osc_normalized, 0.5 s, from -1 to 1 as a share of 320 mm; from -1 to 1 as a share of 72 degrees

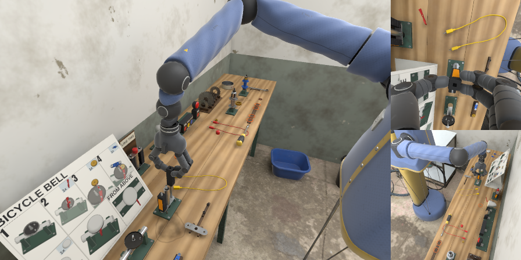R 694 100 160, 2 0 -100, -99 -14 -2, 18, tips 0 -23 159, 15 16 160, -15 18 160. Base. Camera 333 610 736, 39 -75 -54, -88 -47 2

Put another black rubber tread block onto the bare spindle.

[0.000, -0.001, -0.030, 0.000, 0.000, 0.000, 0.97, 0.000, 0.000, 0.000, 0.000, 0.000, 0.000, 0.000, 0.000, 0.000, 0.000, 0.000, 0.000]
